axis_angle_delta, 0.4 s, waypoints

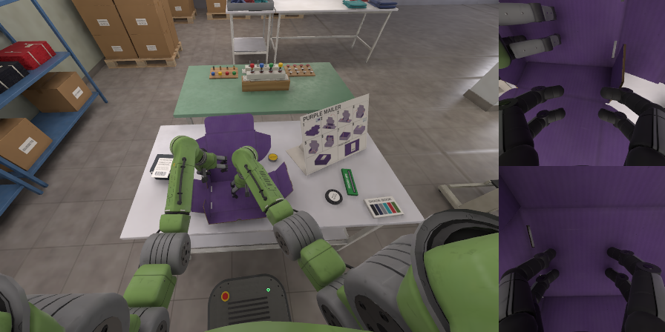R 513 -43 18, 1 1 -100, -1 100 1, 76, tips 19 -46 147, 18 46 147, -18 46 146, -18 -46 147. L 599 79 105, 31 -29 -91, 9 96 -27, 47, tips 18 32 130, 18 -32 131, -18 -32 130, -18 32 131. Base. Head -7 53. Camera 100 -10 767, 60 -7 -80, -12 -99 0

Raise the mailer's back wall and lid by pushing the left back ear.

right position: -0.4 0.0 -1.8; rotation: -0.47 0.75 -0.46 0.8; gripper: 8.6; thumb: 0.0 0.1 0.0; index: 0.0 0.9 0.2; middle: 0.0 0.0 0.0; ring: 0.0 0.3 0.1
left position: -3.6 0.0 -2.2; rotation: -0.28 0.96 0.00 2.6; gripper: 4.9; thumb: 0.0 0.1 0.2; index: 0.0 0.0 0.0; middle: 0.0 0.0 0.0; ring: 0.0 0.0 0.0
base: 0.0 0.0 0.0
